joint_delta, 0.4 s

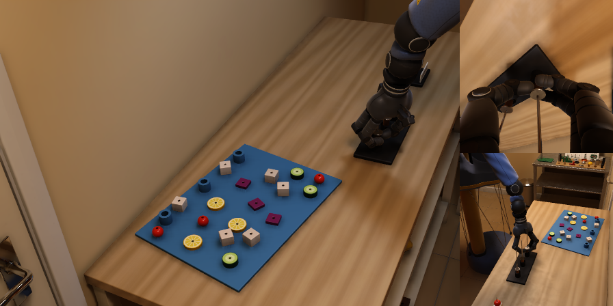R joints 24 130 -88 107 -21 7 69, 127 -1000 45, 7 -26 -96, 97 24 1, 3, tips 0 -15 158, 15 7 158, -15 13 160. Torso joints 673. Base. Camera 545 177 897, -3 -81 -58, -99 9 -8

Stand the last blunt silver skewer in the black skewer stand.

R500498499500501497500518t500487501i500516501m500511499 B500500500
